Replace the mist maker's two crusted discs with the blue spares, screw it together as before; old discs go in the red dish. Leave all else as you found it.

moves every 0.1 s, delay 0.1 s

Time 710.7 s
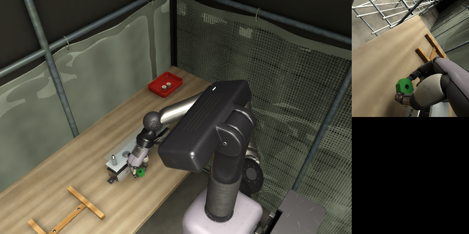C546 R465728408500600501440501420015t513520604i512557605m505537556r492534551e548669440

R457449509499437500500e411491481
R452459516499440500500m500501498r500501498
R455473518499449500500
R462486516499460500500
R475498510500474500500
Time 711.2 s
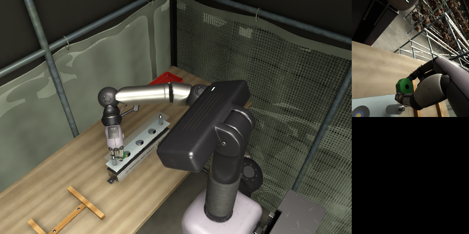C546 R449708413500600500521500402015t512520604i512557605m505538553r492535548e514666433

R487504506501486500500r499501499
R495506503
hold
hold
hold
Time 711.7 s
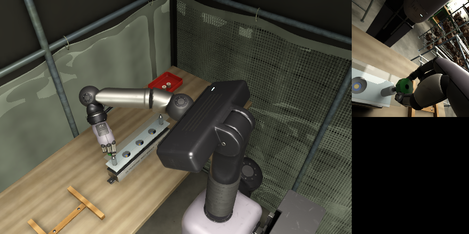C546 R442708416500600499543500410015t512520604i512557605m505538553r491536547e502669426

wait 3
R501499499
hold
hold
R501499499
R501500499
R502502499
R502503498
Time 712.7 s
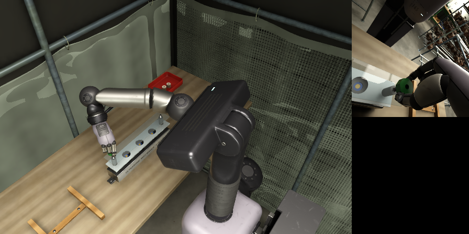C546 R443709416500600500543500410015t512520604i512557605m505538553r491536547e502668426

R502504498
R501504498
R500505499
R500506499
R500506499
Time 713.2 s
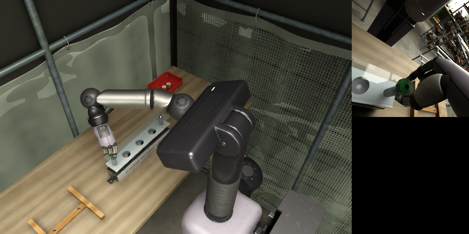C546 R443711416500600500543500410015t512520604i512557605m505538553r491536547e503669427

hold
hold
hold
R501500499500501500500t502518495i503483495
R501500499500505500500
R501500499500523500500
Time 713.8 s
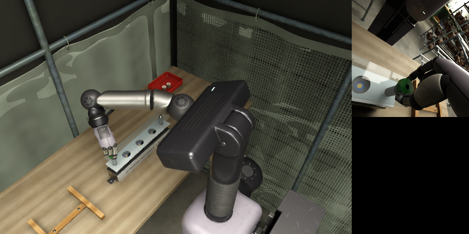C546 R443712416500600500543500410015t512520604i512557605m505538553r491536547e503670427

R500500499500544500500i503482495
R501500499500560500500e549494527
R500500499500567500500
R500500499499569500500
R500500499499567500500
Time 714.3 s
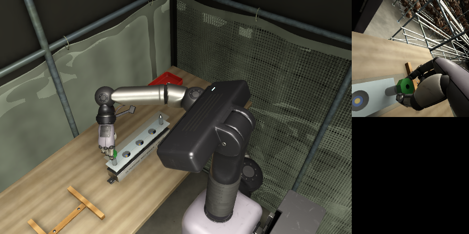C546 R443712416500600501487501401014t510521604i513557606m505538553r491536547e516667434

R500500499499555501500t505517495
R500500499499541501500
R500500499499530501500
R500500498499526501500
R500500498500524500500e512487496
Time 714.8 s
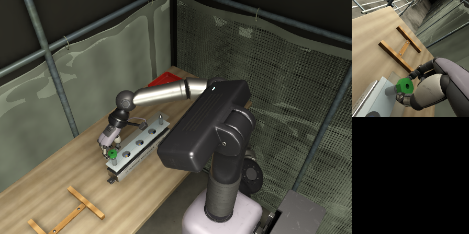C546 R443712416500600500424500435014t512521604i514557606m505538553r491536547e532660436

R500500498500526500500
R500500498500536500500
R499501497500549500500
R499501497500559500500e486421430
R500501498500564500500t505518495
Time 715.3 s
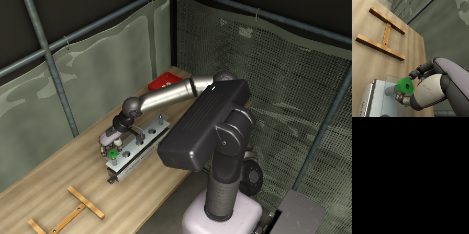C546 R442712415500600500403500475015t512520604i514557606m505538553r491536547e536649431

R501500500500566500500
R501499501500569500500
R501499502501570501500t509518495i502483494
R501500501501570501500e457499416
R501500500501570500500e463510456
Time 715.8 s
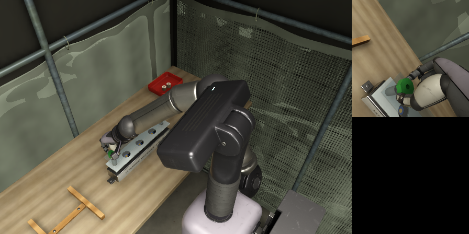C546 R442712416501600499422501562015t512521604i513557606m505538553r491536547e520624387

R500500499501570500500t502518495e467516492
R499500499501570500500e467520516
R499500499501569500500e466526531
R500500499500569500500e463530528
R500500499500569499500e463534525
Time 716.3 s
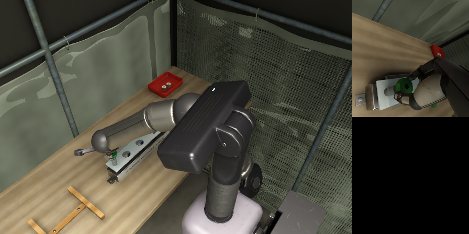C546 R443712416499600500508500600015t515520604i513556605m505538553r491536547e506630381

R500500499500570499500e464537520
R501500499500568499500
R501500499499552499500
R501500499499530499500
hold
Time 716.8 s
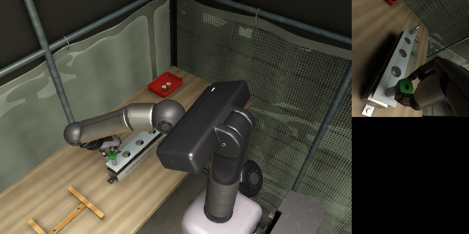C546 R443712416499600501585500552015t513520604i513556605m505538553r491536547e492643389

hold
hold
hold
R500499499500499500500t501511498i501490498
R500499498500494500500t500502500i500498500
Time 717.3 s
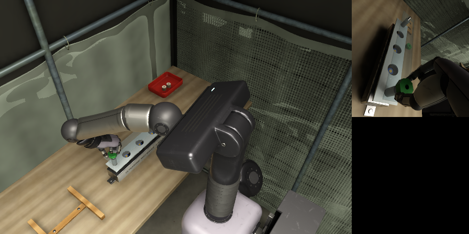C546 R443712416500600500591500542015t513520604i513556605m505538553r491536547e491645390

R500499498500476500500t500499500i500501500e509488497
R500499498499456499500t500498500i500502500
R500499499500441499500t500497500i500503500e529470497
R500499498500434500500t499494500i500506500m500500501r500499501
R501499498500432500500t499493500i501508500m500499505r500499504e540470507
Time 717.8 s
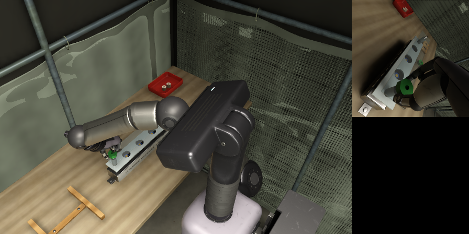C546 R443712416500600500561500579021t514516605i512560606m505538553r491536547e496639389

R501499498500431500500t499495500i501506500m500498506r501498505
R500499498500431500500t499499500m500499506r501498505e545479522
R500499498500431500500m500500505r500499505
R500500497500431500500e546493539
R500500497500431500500
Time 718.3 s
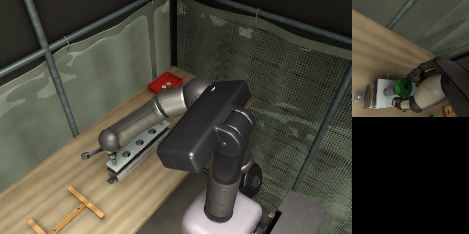C546 R443712416500600500468500595028t513511605i513567606m505536561r492533554e513629394

R500500498500431500500r500500501
R500499498500432500500e544530566
R500499499500435501500e540546572
R500499501500439501500
R500499502501441501500
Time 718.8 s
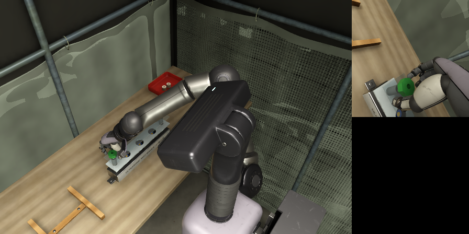C546 R443712415501600499404501528028t512512605i513567606m505537562r491533555e531635417

R500500502501441501500
R500500501501439501500
R500500500500436501500
R500499500500433501500e472545515
R500499499499431501500
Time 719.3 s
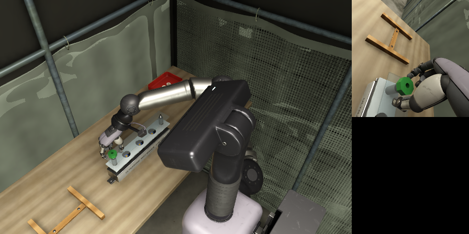C546 R443712416501600501416501446028t512512605i513567606m505537562r491533555e535659436

R500499498499430501500
R500499498499430501500
R500499497499430501500
R500499498500431500500
R500499498500439500500e449509472
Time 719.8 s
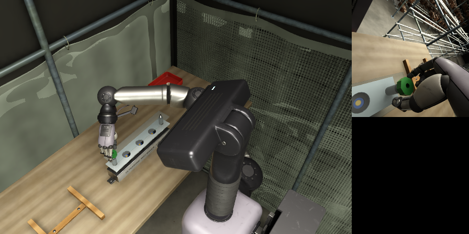C546 R443712416500600500498500400028t512512605i513567606m505537562r491533555e516669435

R500499498500459500500
hold
hold
hold
hold
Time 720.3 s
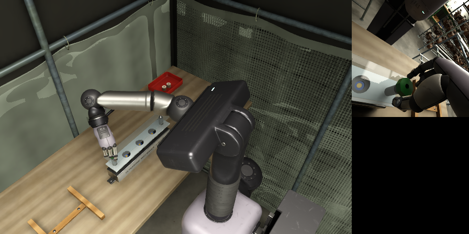C546 R443712416499600499542500409028t512512605i513567606m505537562r491533555e503672427

R500499499501501500500t500503500i499497500
R500499499501506500500t500511500i499489500
R501499499500524500500t500512500i500488500
R501499499500544500500t500512500i501486500
R501499500500559500500t500505499i500497499
R501500499500566500500t502506498i501491497e556492525
